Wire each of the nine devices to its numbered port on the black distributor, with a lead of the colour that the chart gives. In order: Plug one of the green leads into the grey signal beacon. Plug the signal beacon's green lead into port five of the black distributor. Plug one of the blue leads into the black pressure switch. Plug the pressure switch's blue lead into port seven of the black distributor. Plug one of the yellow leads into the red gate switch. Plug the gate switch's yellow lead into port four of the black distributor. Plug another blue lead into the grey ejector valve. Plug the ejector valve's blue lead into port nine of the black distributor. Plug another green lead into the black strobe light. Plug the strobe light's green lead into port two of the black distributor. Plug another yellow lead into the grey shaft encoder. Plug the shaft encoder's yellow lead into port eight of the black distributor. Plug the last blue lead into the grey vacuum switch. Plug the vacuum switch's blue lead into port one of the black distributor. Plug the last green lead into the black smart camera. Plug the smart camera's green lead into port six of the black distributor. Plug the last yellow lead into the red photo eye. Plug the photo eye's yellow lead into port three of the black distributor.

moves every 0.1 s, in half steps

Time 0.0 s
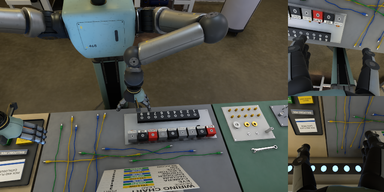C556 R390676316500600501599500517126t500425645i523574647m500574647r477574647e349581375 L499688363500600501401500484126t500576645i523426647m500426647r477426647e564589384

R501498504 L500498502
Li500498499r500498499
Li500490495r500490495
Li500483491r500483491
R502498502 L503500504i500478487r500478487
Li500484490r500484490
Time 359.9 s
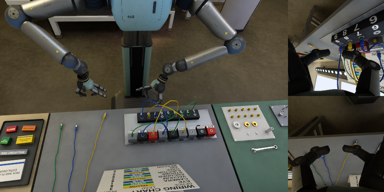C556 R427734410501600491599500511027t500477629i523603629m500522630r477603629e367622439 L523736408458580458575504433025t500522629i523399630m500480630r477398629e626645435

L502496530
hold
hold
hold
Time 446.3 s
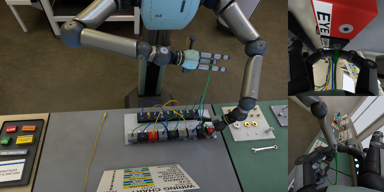C556 R583633389598517509518437425006t500486628i523588641m500509630r477578645e438614402 L602747360435575491518505402007t500514628i523423645m500490630r477422645e651644428

Lt500484490m500526481
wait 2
L503512505
L501506506
L501500504
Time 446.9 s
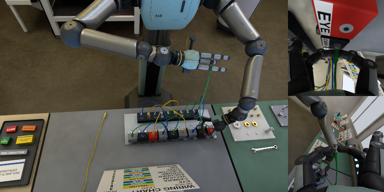C556 R583633389598517509518437425006t500486628i523588641m500509630r477578645e438614402 L602747360435576492518505402007t500515628i523423645m500490630r477422645e651643428

L498496502
L498494502
hold
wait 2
Lt500487491m500520486
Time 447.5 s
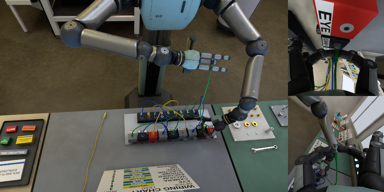C556 R583633389598517509518437425006t500486628i523588641m500509630r477578645e438614402 L602747360435576492519505402007t500515629i523423645m500490630r477422645e652643428

Lt500495497m500508496
Lt500501500m500501500
Lm500499500
Lt500501500
Lt500501500m500499500
Lt500503499m500498499
Lt500507499i500492496m500492499r500492496
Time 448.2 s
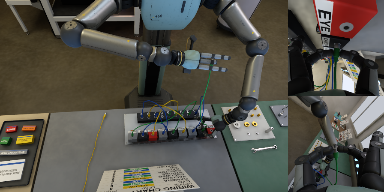C556 R583633389598517509518437425006t500486628i523588641m500509630r477578645e438614402 L602747360435576492518505402012t500517629i523423645m500487631r477422645e652643428

Lt500507500i500484491m500490500r500486492
Lt500504500i500483491m500493500r500486492
Lt500501501i500484490m500497501r500487491
Li500489492r500489492
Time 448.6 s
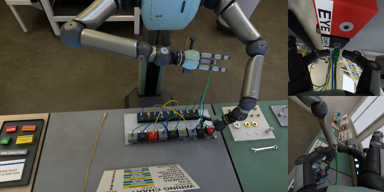C556 R583633389598517509518437425006t500486628i523588641m500509630r477578645e438614403 L602747360435576492518505402025t500523629i523405636m500479630r477408637e652643428

L501496504t500501500i500493494m500499500r500491493
L515478505t500503500m500497500
L532460506i500497497r500496497
L543448501i500497497
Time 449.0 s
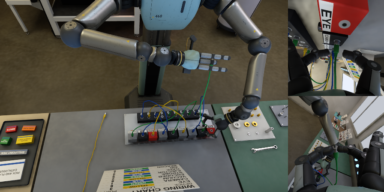C556 R583633389598517509518437425006t500486628i523588641m500509630r477578645e438614402 L605743360435576492519505402029t500524629i523400632m500477631r477399630e655640430

L546444495i500496496
L548442484
R497502505498500498500 L550436476i500497498
R502514518485500495500 L542428477
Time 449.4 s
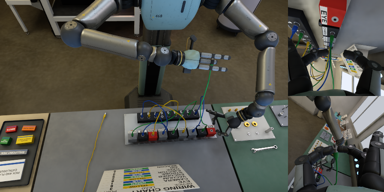C556 R583634389598517509518436425006t500486628i523588641m500509630r477578645e438615403 L616730357435576492519505402031t500525629i523400631m500476631r477397629e659632430

R507528535473500489500 L531420482i500497497
R509534545467500488500 L522410485i500499499
R509536545467500486500e506538501 L516400489i500499499
R508534541467500486500e508538500 L511400492
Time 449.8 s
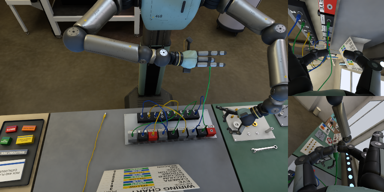C556 R585640397599510506512420441006t500486628i523588641m500509630r477578645e438622403 L622711353435576492519505402031t500525629i523398629m500476631r477397629e662622430

R509538543467500486500e511544502 L512398489
R509536543467500486500 L509402494
R508536541467500486500 L511410504502502500500
R509536543467500486500 L513426526504504499500
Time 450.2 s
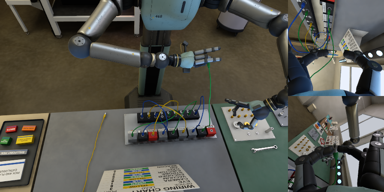C556 R588648405600501505503407463006t500486628i523588641m500509630r477578645e441632404 L625691351436576492518505402031t500526629i523397629m500476631r477397629e664611432

R509536543465500487500 L512444549508506498500
R511536543465500487500 L515466574510508498500
R510536539467500486500e523540503 L517482593512508498500
R512538538467500486500 L519488602513510495500e530478547
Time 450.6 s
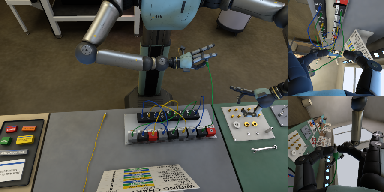C556 R590656414600492506493401488006t500486628i523588641m500509630r477578645e445642405 L629682366437577500514511402031t500526629i523397629m500476631r477397629e671606441

R513538534467500488500 L517490603513510495500
R513540534467500488500 L515490605513510495500
R514540530467500486500 L515490603513512495500e521482545
R516542527467500486500 L517492603513512495500e517474544
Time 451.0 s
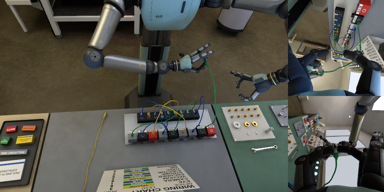C556 R593665421598485509484402513006t500486628i523588641m500509630r477578645e451651407 L633680388440579512507520402031t500525629i523397629m500476631r477397629e678602453

R517542525467500486500 L514494601514510497500e512480540
R519544523467500486500 L508502598516510497500
R518544521467500488500 L503512593513510495500
R520544516465500489500 L495526589513510493500
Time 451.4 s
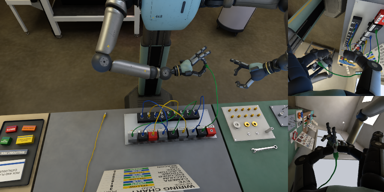C556 R598675426596478514474411537006t500486628i523588641m500509630r477578645e459658408 L636681409443579523501529404031t500525629i523397629m500476631r477397629e682601464

R521546514467500488500 L486536584513510493500
R521546514467500486500 L479546580513510493500
R522546516467500486500e553522508 L476552572511510496500
R522548516467500488500 L471550559511512496500
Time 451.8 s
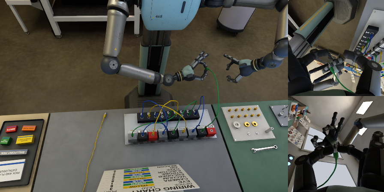C556 R603685429594473521465426558006t500486628i523588641m500509630r477578645e469664410 L632691427449579535496538408031t500525629i523397629m500476631r477397629e683605469

R523546514467500488500 L464540542509516496500
R519546513467500488500 L454528513504520497500
R517546513465500487500 L445518493502522498500
R512546508465500487500 L443512479500524498500e467488417
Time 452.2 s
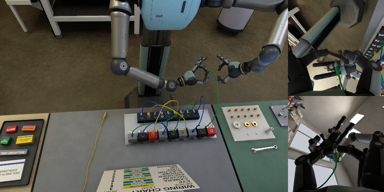C556 R608695432591470529459447574006t500486628i523588641m500509630r477578645e480669414 L623698431456578545484542411031t500525629i523397629m500476631r477397629e680606459

R506544507467500488500 L442510475500524500500e463490416
R501544506467500488500 L442510475498526500500e457494417
R501542504469500488500 L447510478498524500500e456496425
R498526502480500494500 L465504487
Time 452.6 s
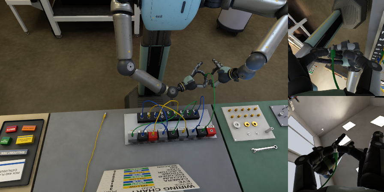C556 R609705432588469537455471584006t500486628i523588641m500509630r477578645e487673418 L612701425465578552467542415031t500525629i523397629m500476631r477397629e672604442

L485500497500504500500
hold
R498498502500500500500
hold
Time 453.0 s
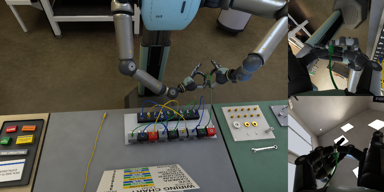C556 R609707433588470538454474585006t500486628i523588641m500509630r477578645e488674418 L610701425466578553466542416031t500525629i523397629m500476631r477397629e670604440

hold
hold
hold
hold
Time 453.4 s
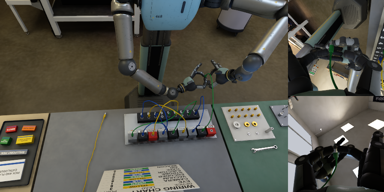C556 R609707433588470538454474585006t500486628i523588641m500509630r477578645e488674418 L610701425466578553466542416031t500525629i523397629m500476631r477397629e670604440

L491504516
L483510528498500500500
L482514534496500501500
L484512530
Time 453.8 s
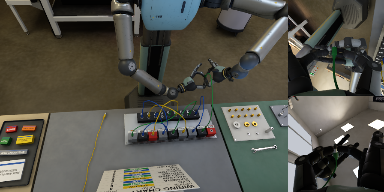C556 R609707433588470538454474585006t500486628i523588641m500509630r477578645e488674418 L608704430466579552466541415031t500525629i523397629m500476631r477397629e672606442

L487506519
L493500507
hold
Lt500498500m500502500
Lt500495500m500505500
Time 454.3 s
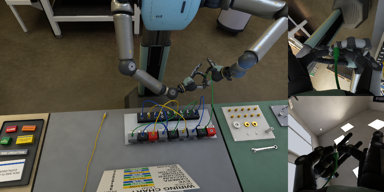C556 R609707432588470538454474585006t500486628i523588641m500509630r477578645e488674418 L607704431466579551466541415031t500525629i523397629m500477631r477397629e672606443

hold
Lt500496500m500505500
Lt500497500m500505500
Lm500505500
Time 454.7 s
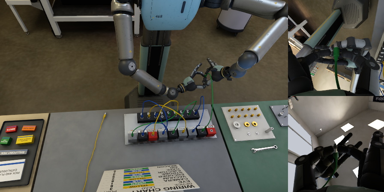C556 R609707433588470538454474585006t500486628i523588641m500509630r477578645e488674418 L607704431466579551466541415021t500521629i523397629m500482631r477397629e672606443

Lt500497500m500505500
R498498502 Lt500497500m500505500
Lt500496500m500505500
Lt500496500m500505500
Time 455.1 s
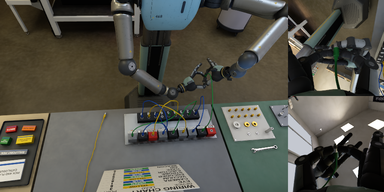C556 R609707433588470538454474585006t500486628i523588641m500509630r477578645e488674418 L607704431466579551466541415013t500518629i523397629m500487631r477397629e672606443

Lt500496500m500500499
Lt500495499m500499499
Lt500497498i500501501m500507497r500501501
Lt500492494i500505504m500518490r500504503
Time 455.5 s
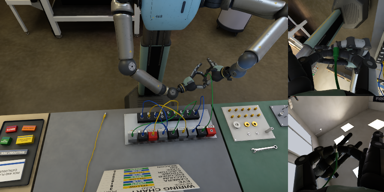C556 R609707433588470538454474585006t500486628i523588641m500509630r477578645e488674418 L607704431466579551466541415009t500515629i523398629m500488631r477398629e672606443

Lt500487490i500506505m500527481r500506505
Lt500485489i500506505m500527480r500506505
Lt500484490i500506505m500527480r500506505
Li500506505r500506505
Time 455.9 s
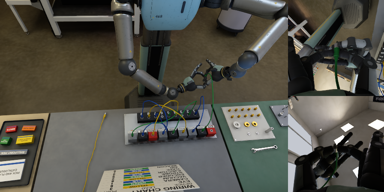C556 R609707432588470538455474585006t500486628i523588641m500509630r477578645e488674418 L607704432466579552466541415007t500514628i523405635m500490631r477405635e672606443

Li500507505r500507505
Lt500484489i500507504r500507505
Li500506504m500527479r500504503
Rt500512493i500501500m500480486 Li500507504r500504502
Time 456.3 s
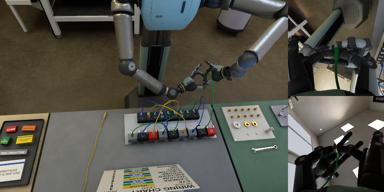C556 R609707432588470538455474585006t500486628i523588641m500509630r477578645e488674418 L607704432466579552466541415007t500514629i523412640m500490631r477411640e672606443

Rt500504498m500492496 Li500507504r500502501
Rt500499500m500499500
Rm500501500 Li500504502r500503502
Rt500499500i500499501
Rt500499500i500498502m500501500 Li500503501
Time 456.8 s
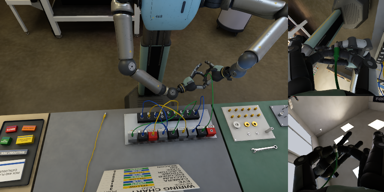C556 R608707432588470538454474585009t500484628i523588640m500511631r477578645e488674418 L607704432466579552466541415007t500514629i523419644m500490631r477415642e672606443

Rt500497500i500499501m500503500 Lr500501500
Rt500493500i500505497m500509500r500508496
Rt500491501i500508494m500511500r500514492 Li500502501
Rt500491501i500510493m500507500r500514492 Lr500502501
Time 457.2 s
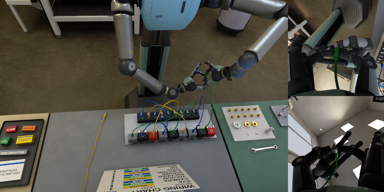C556 R609707433588470538454474585020t500479628i523590639m500517631r477583643e488674418 L607704431466579551466540415007t500514629i523421645m500490631r477416643e672606443

Rt500497500i500507495r500513491 Lr500504502
Rt500501500i500506495r500512491
R496500501t500503500i500509493r500510493
R484512499i500505496
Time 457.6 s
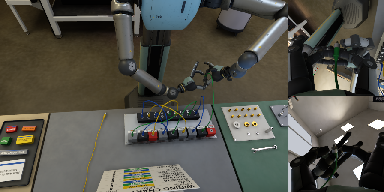C556 R609707433588470538454474585026t500477628i523597634m500520631r477599632e488674418 L607704431466579551466541415007t500514629i523423645m500490631r477420644e672606443

R471526496i500506495r500504497
R455532489 Lr500502501
R443532483
R436532478
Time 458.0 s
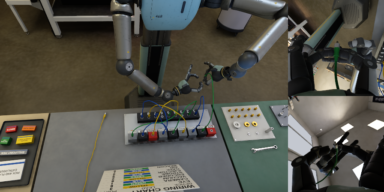C556 R600713430588470538454474585025t500478629i523602630m500520631r477602630e484676421 L607704431466579551466541415007t500514629i523423645m500490631r477421645e672606443

R441528479500500498500
R463516489
hold
hold
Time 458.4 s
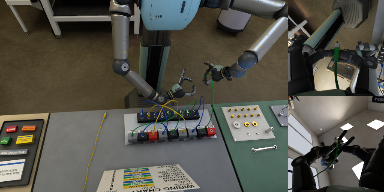C556 R592717427587469538454474585025t500478629i523602629m500520631r477602630e479678423 L607704431466579551466541415007t500514629i523423645m500490631r477421645e672606443

hold
hold
R496498503
R484500501499506506500t500498500m500502500
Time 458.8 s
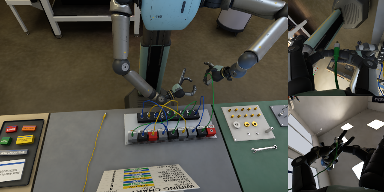C556 R592717427588470537455474585025t500478629i523602629m500520631r477602630e480678423 L607704431466579551466541415007t500514629i523423645m500490631r477421645e672606443

R463502497495516517500
R444504495495524524500
R438506496495528526500e411450471
R436506497493528526500e404458489
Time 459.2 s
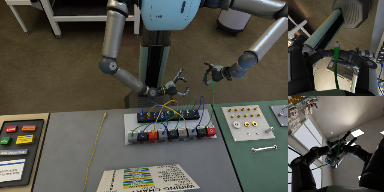C556 R581719425597487521477471593028t500476629i523602629m500522631r477602629e464669415 L607704431466579552466541415007t500514629i523423645m500490631r477421645e672606443

R440506498493526526500e403464505
R444504497493526526500e408474521
R442506497493526528500e412476530
R442506497495526526500
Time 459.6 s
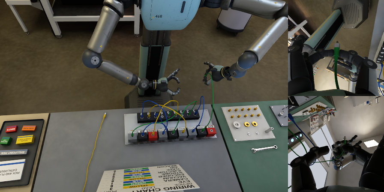C556 R569721424600508501501474597029t500476629i523602629m500522631r477602629e444663419 L607704432466579551466541415007t500514629i523423645m500490631r477421645e673606443

R440506496495526526500
R442506495497526525500e438482535 L485506497496492501500
R442506497499526527500e439486541 L461518489492478502500
R445506499501526526500e450484535 L444526485490468500500
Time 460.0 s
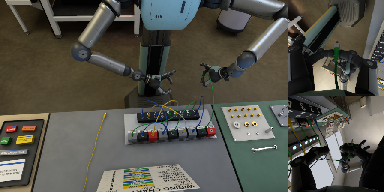C556 R556723422594527481525478594029t500476629i523602629m500522631r477602629e430658426 L601707430461580545475537411007t500514629i523423645m500490631r477421645e673608444

R444504497503526524500e461482528 L438528484488464500500
R442506495507528525500e464482526 L437528482488462500500
R442508497509528525500 L439528482488462502500
R442506497511526524500 L437528480486464503500
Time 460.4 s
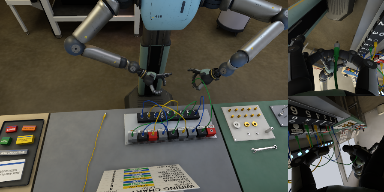C556 R543725421582545465547480586029t500476629i523602629m500522631r477602629e421655433 L587713425451583526500530405007t500514629i523423645m500490631r477421645e674614446

R444504497511526522500 L437528482486464501500
R442506495513528524500 L437528482487464498500
R444506497513528524500 L439528482487464498500e484530481
R444506497513528524500 L437528482487464498500e478528472
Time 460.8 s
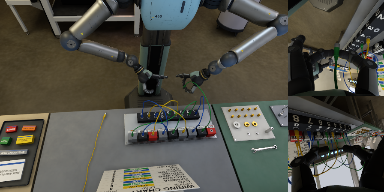C556 R531727420564562455567483572029t500476629i523602629m500522631r477602629e416651437 L574720420448585505526521406007t500514629i523423646m500490631r477421645e672621444

R444506495513528524500 L438530484489462496500e473538469
R444506495515526522500 L438528484489464496500e467546466
R446506497514526520500 L438528484489464496500e457546460
R444506497516528519500 L437530482489464494500
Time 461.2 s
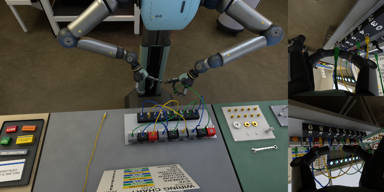C556 R518729418544576452582488556029t500476629i523602629m500522631r477602629e413649439 L560727416452586485551513415007t500514629i523423646m500490631r477421645e665630436

R444506497520526516500 L437530482489464494500
R448506494521524514500 L443526481491468494500
R451506498523524512500e490454480 L451522477491472496500
R453506499520524510500 L458522472491478498500
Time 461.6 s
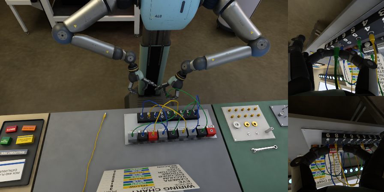C556 R506730417527587458592489538029t500476629i523602629m500522631r477602629e410641438 L549733410461587469569506428007t500514629i523423646m500490631r477421645e652640427

R453506499520524510500 L467520466495484497500
R453506499522522510500 L476516460498488498500
R448506496524524509500 L480516453498492498500e467504478
R444508497527526511500 L485516444e469498480
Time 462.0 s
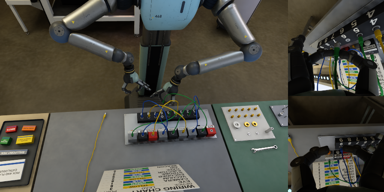C556 R495732416515594468598491519029t500476629i523602629m500522631r477602629e411636433 L543737400465587464575503434007t500514629i523423646m500490631r477421645e643645422

R440510498529528511500 L489512437e476496484
R442510497527528511500 L494510440e481496487
R442508497527528513500 L500504449e485494489
R447506499527526511500 L503500456e492494491
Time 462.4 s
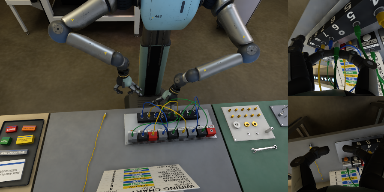C556 R482734415502599485600497497029t500476629i523602629m500522631r477602629e412632429 L542739387465587464575503434007t500514629i523423646m500490631r477421645e638644419

R465504501520518508500 L503498473e495496495
R486502503 Le498498498
L502498502
hold
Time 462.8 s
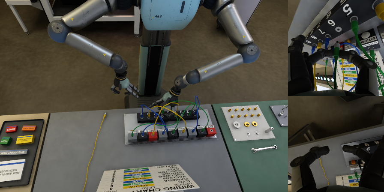C556 R478734415499600491600500491029t500476629i523602629m500522631r477602629e413630428 L542739385465587464575503434007t500514629i523423646m500490631r477421645e638643418

hold
R502498502
L502498502
R506498499 L504498501
